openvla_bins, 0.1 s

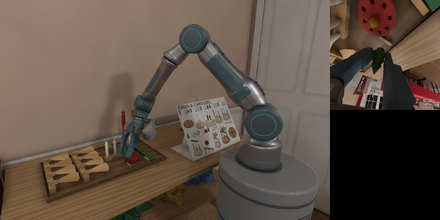R -171 208 907, -27 95 -15, 82 14 -55, 30. Base. Camera 507, 0 -97 -25

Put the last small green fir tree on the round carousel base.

136 112 138 128 133 130 1 128 128 128
